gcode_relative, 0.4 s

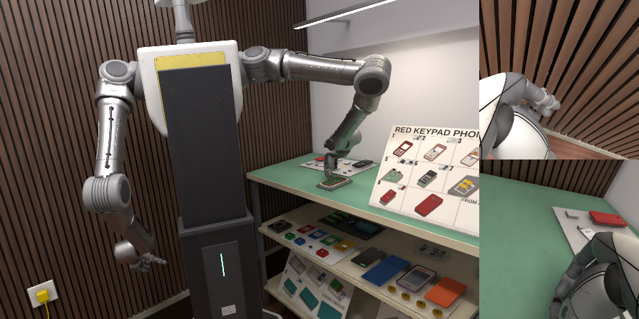R 193 -568 866, 8 24 -97, 97 -23 2, 2, tips 18 37 122, 19 63 124, 7 47 74, -11 45 66. L 168 249 623, 36 -66 -65, -63 -69 36, 104, tips 9 10 133, 25 -112 135, 6 -113 135, -11 -113 131. Base. Camera -1014 68 1319, 95 -18 -25, -22 -97 -11

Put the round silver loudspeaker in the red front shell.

T1 G91 G1 X-33.9 Y-8.7 Z14.6 A-3.8 B0.6 C-0.7 S0.0
